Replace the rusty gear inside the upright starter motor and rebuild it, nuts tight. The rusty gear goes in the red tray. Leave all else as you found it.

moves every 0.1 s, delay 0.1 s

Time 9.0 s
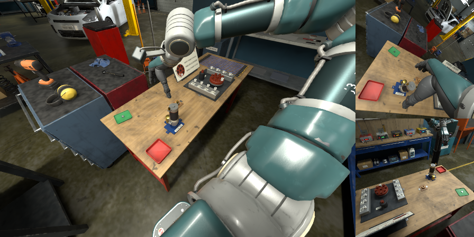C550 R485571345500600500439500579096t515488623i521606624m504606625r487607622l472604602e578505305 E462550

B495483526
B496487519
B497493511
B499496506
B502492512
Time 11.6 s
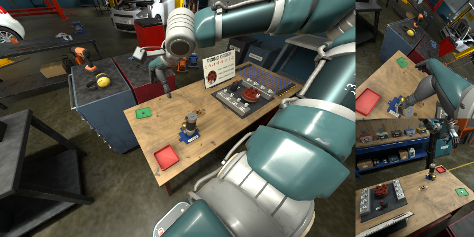C550 R485571345500600500439500579096t515488623i521606624m504603625r487605622l472604602e578505305 E462550

Rm502457453r502446450l507437471
Ri498500500m502482464r502473451l505458452
Rr501495472
Rm501499494l500500482
hold
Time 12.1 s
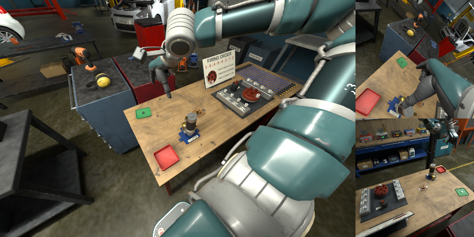C550 R485571345500600500439500579072t515488623i516605624m506544576r490540569l478538565e578505305 E462550

R499500499r500500498l501500498
R498499502501501502500
R495499507503501505500r500500499e502502500
R493498513504502508500e502501499
R490498517506502511500e501499498
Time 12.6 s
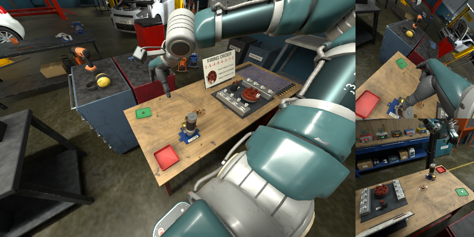C550 R484571346497600501440497580072t515488623i516605624m506544575r490540566l479539560e578506305 E462550

R489497520507501514500e501499498
R489498521508499515500e501498498
R491500521508495515500e500498498
R495505518509491511500e498496498
R502512513509487506500e496494497
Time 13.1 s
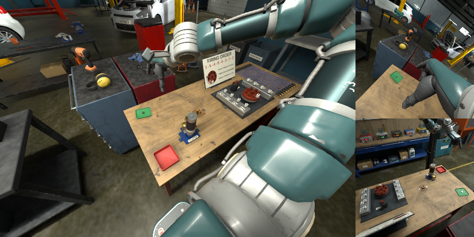C550 R478570357475596512442475577072t515488623i516606624m506544575r490540566l479539560e578504304 E462550

R509520506509483500500e494492497
R517527499507480495500e493491497
R525532493505478490500e491490497
R532535489502478487500e491490497
R537536485499479485500e490491497
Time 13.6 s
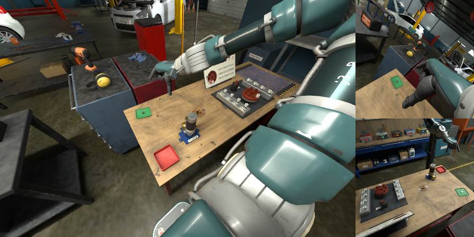C550 R485583360473595515419469550072t515488623i516605624m506544575r490540566l479539560e573498302 E462550

R540533482497481485500e490491498
R540529481495484485500e491492498
R538523482495487486500e492493498
R532518484495490488500e493495499
R523511488496493492500e495496500
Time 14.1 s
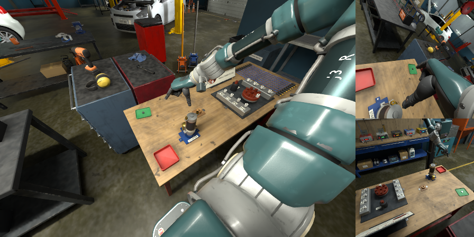C550 R503597352492600504404491527072t515488623i516605624m506544575r490540566l479539560e570495301 E462550

R513506493497497495500e497499501
Re499500501
hold
R499499498
hold
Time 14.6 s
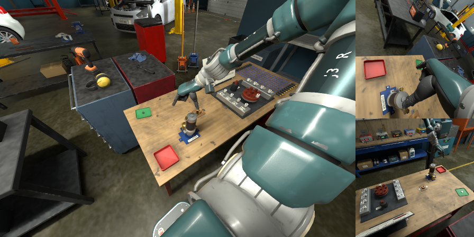C550 R510600349500600500402500521072t515488623i516606624m506544575r490540566l479539560e569494300 E462550

hold
hold
R500499498
R499498497
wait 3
R501501499500511500500t500501500i500499500
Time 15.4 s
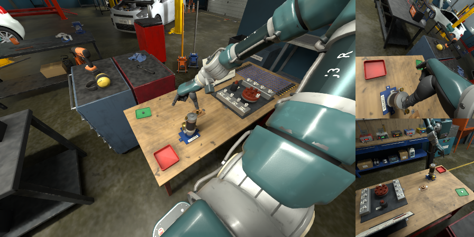C550 R510600349500600500402500521072t515488623i516606624m506544575r490540566l479539560e569494300 E462550

R502502499500524500500t500506502i500494502
R502503499500537500500t500511501i500489501
R502504499501544500500t500515501i500485501
R502505500501548500500i500488500
R501506500501549500500t500510500i500490500e490498504
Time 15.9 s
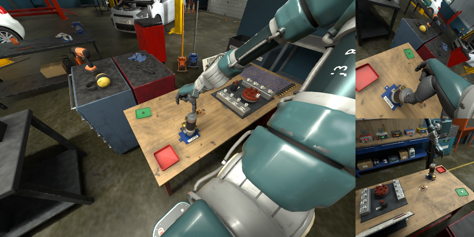C550 R511602349500600500426500568051t515501625i516591626m506544575r490540566l479539560e567490297 E462550

R502506501501550500500t500512500i500488500e500509513
R502507500500550499500t500512500i500488500e513524523
R503508499499549499500t500511500i500489500e518537532
R503509498499549499500t500509500i500488500e502535536
R502510499500549499500t500509500i500495500e486529537
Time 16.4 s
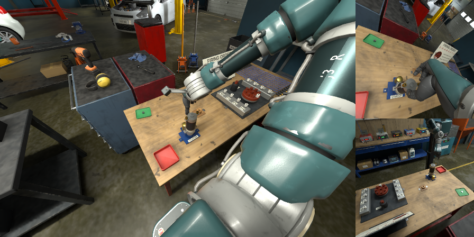C550 R512605350499600499503501600027t515517625i516575626m506544575r490540566l479539560e568497305 E462550

R499510499501549499500t500508500i500495500e475526536
R499513499500548499500t501512497i501485496m500500499r500500499l500500499e471524532
R500515499500546500500t500501500i499497500m499500500r500501500e472523528
R500520499500535500500t500509498i500492498m500500499r500500499e480525524
R500523499500522500500t499497501i499507502m500500501r500500501e485523519
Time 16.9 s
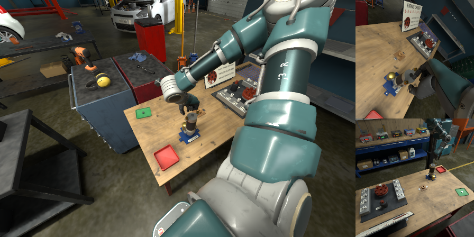C550 R513611350500600500575500566010t516528624i516562624m506544574r490540566l479539559e557510321 E462550

R501517499500510500500e492516511
Re497504503
Ri500502500
Rm500500499
hold
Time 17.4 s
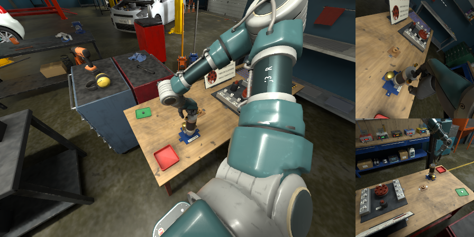C550 R513617350500600500583500555014t515526624i515567626m506544575r490540566l479539559e553515326 E462550

R501503500
R504508501501501500500
R505511500
R503511499500501500500
R500509499
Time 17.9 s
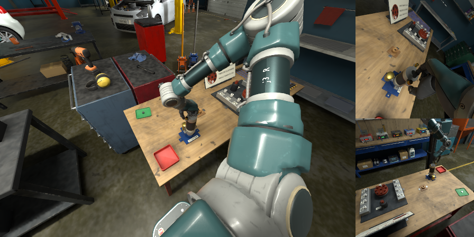C550 R515620351500600500584500554014t515526624i515567625m506544574r490540566l479539559e553517327 E462550

R499508499
R500506498
R500503498
hold
hold
Rt500505500i500496500
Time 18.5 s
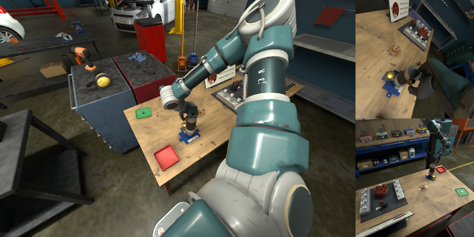C550 R515623351500600500584500554014t515526624i515567625m506544574r490540566l479539559e551519328 E462550

hold
Rt500505500i500495500
Rt500504500i500495500
Rt500504500i500495500
Rt500504500i500494500
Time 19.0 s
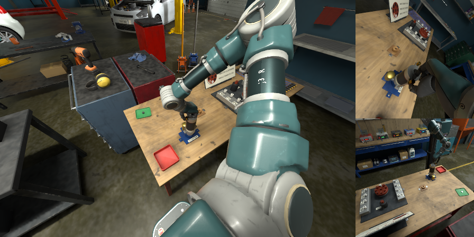C550 R515623351500600500584500554006t515532624i515563626m506544574r490540566l479539559e551518328 E462550

Rt500499500i501494500
Ri501494500
Rt500502499i500497499
Rt501514496i502487495m500500499r500500498l500500499
Rt503525491i505477489m500500497r500500497l500500498
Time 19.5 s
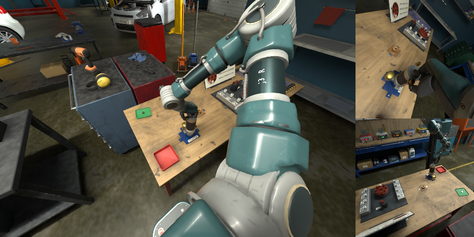C550 R515623351500600500584500554002t515533624i516557626m506544574r490540566l479539559e551518328 E462550

Rt504531486i506470484l501500497
R499500498500494500500t504530487m500500497r500500497l501501497
R499500498500484500500m500500497r500500497
R500500499500475500500i506471485m500500497r500500497l501501498
R500500499500472500500m500500497r500500497l500500498
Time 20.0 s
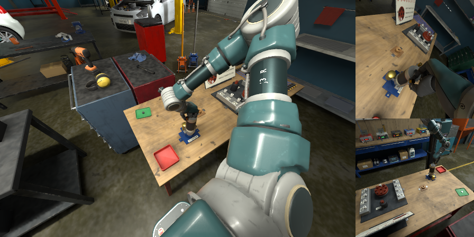C550 R515623351500600500576500565000t515535624i516557625m507544570r490540562l479540555e552518328 E462550

R499500499500471500500
R499500499501471500500m500500497r500501497l500500498
R499500499501471501500
R499500499500472500500
R499500498500478500500m500500497r500501498l500501499
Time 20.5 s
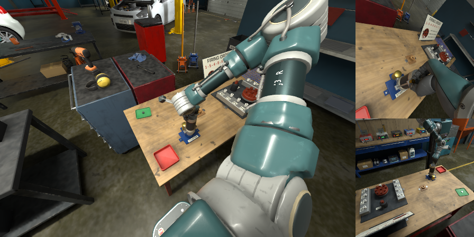C550 R514623351500600500536500593000t515535624i516556625m507544566r490541558l479540553e563518324 E462550

R499500498500488500500
hold
Rm500501499r499501499l500501499
hold
R500500498500497500500t503527488i505473487r499502499e503499498
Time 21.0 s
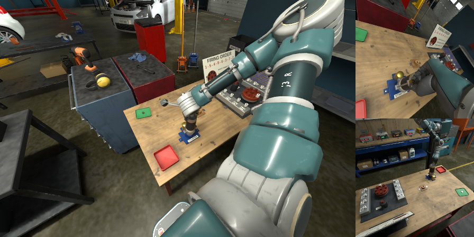C550 R514623351500600500521500598001t515535624i516557625m507545563r490542556l478541551e568518321 E462550

R500500499500478500500t503524490i505477489e517497488
R500499499500457500500t502522492i504479491e528492478
R500499499500445501500t503520493i504481492e527487474
R499499499500442501500t502518493i503482492
R499499499500441500500t502518494i502483493
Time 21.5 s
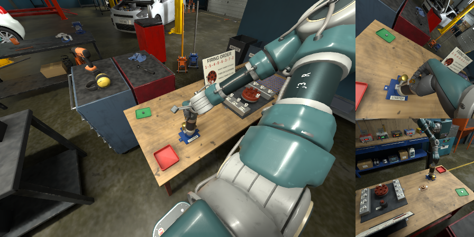C550 R513624351500600500455500589000t514536624i521557626m507545563r489543556l478542551e576513313 E462550

R498499499500441500500t504516495
R499499499500441500500i503484494
R499499499500441501500e492506510
R499499498499441501500t503516494
R499499497499442500500
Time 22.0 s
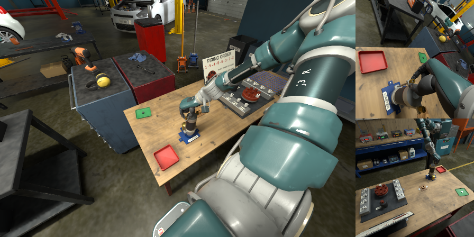C550 R513624351500600501402500518001t515535624i517557626m507545563r489543556l478542551e574511313 E462550

R499499497499442500500i501484494
R499499497499442500500t502515495
R499499497499441501500
R499499497499441501500
R499499497499442500500
